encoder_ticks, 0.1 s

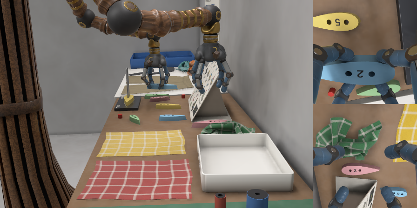R joints 63 45 -88 92 45 -93 -92, 650 -339 209, 0 0 -100, -50 87 0, 100, tips 0 -60 179, 60 0 179, 0 60 179, -60 0 179. L joints 59 45 -103 90 44 -80 52, 604 242 111, 1 0 -100, -98 -18 -1, 62, tips 0 41 178, 41 1 178, -2 -41 178, -42 -1 178. Torso joints 638. Base. Camera 3 -1629 522, 29 92 -26, 95 -31 -4
2760,2563,1048,3096,2564,995,997,100,0,-60,179,60,0,179,0,60,179,-60,0,179,2717,2559,871,3075,2543,1135,2634,62,0,41,178,41,1,178,-2,-41,178,-42,-1,178,638,0,0,2048

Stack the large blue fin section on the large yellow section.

2760,2563,1048,3096,2563,995,997,101,0,-61,179,60,0,179,0,60,179,-60,0,179,2721,2589,862,3109,2573,1119,2564,47,0,28,172,22,-5,171,4,-23,171,-22,7,170,638,0,0,2048
